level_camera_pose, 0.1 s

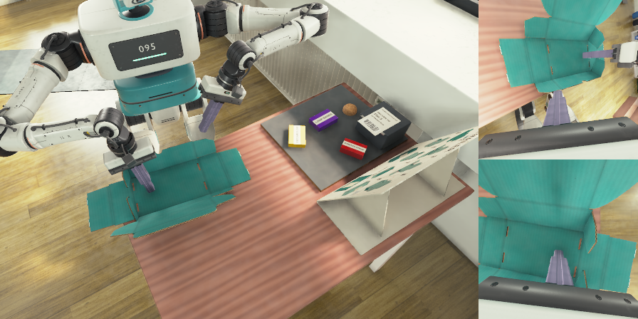R -292 835 525, 16 98 -11, -92 11 -36, 0. L -132 757 694, -47 85 -21, -80 -52 -29, 0. Base. Camera 1608, -2 80 60, 100 3 0
R427709381516598489408511464000 L467689424453585479420448471000 B500500500

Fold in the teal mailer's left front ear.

R428709382514598485407508463040 L468695427450584479422445471000
